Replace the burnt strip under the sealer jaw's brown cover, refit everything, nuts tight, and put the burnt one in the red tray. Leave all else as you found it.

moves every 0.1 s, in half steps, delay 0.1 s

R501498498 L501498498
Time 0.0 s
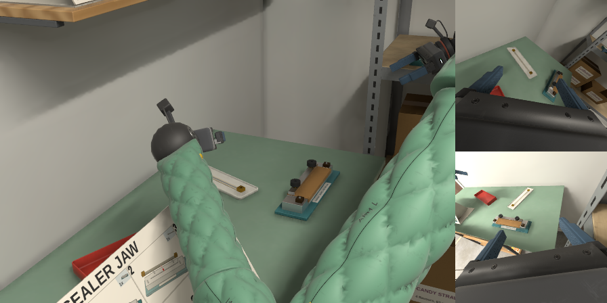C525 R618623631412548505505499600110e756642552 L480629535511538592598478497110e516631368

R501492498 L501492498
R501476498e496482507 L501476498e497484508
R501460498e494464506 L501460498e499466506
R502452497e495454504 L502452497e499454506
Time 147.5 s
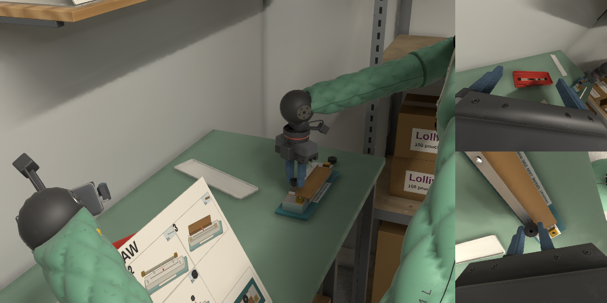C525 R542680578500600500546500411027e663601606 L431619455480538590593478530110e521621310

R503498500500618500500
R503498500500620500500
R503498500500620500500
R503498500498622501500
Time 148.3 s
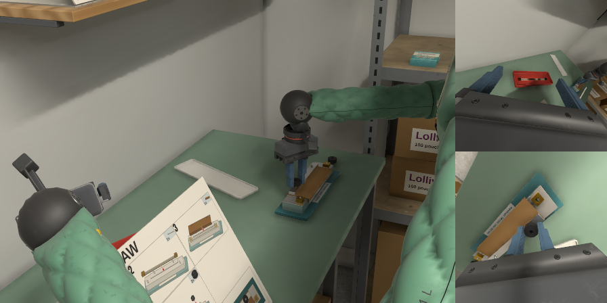C525 R542680578500600500405500468027e669625582 L431619455480538590593478530110e521621310

R500498500500620500500
R500498500500620500500
R503498500498614501500
R503498500498590501500e475556416
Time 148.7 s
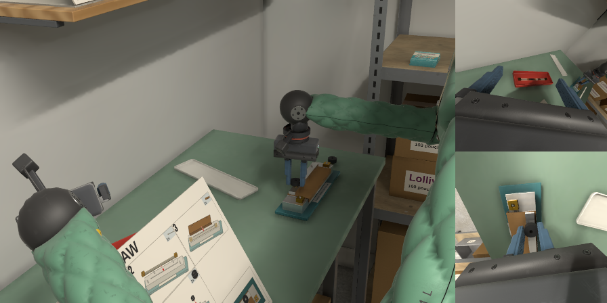C525 R542680578500600500413500550027e666641561 L431619455480538590593478530110e521621310

R503498500500562500510
R503498500500532500508
hold
hold
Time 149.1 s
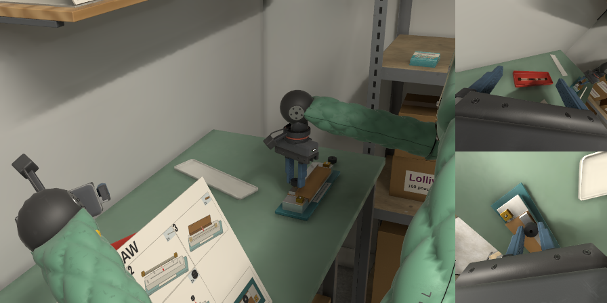C525 R542680578500600500432500573035e664646552 L431619455480538590593478530110e521621310

hold
hold
hold
hold
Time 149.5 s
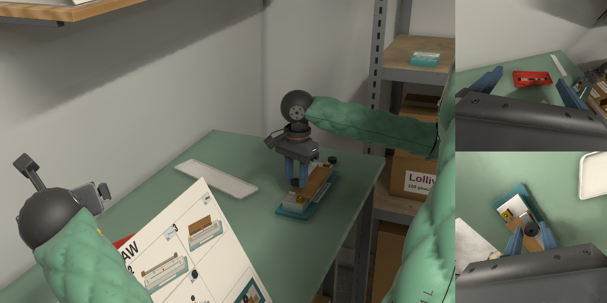C525 R542680578500600500431500573035e664646553 L431619455480538590593478530110e521621310

R500498497
R500498497
hold
hold
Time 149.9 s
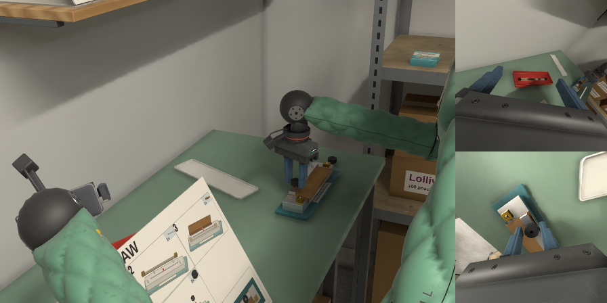C525 R542680578500600500431500573035e664646553 L431619455480538590593478530110e521621310

R501498502500466500500
R501498502501430502500
R502498503501404502500e515438600
R503498500500388500500
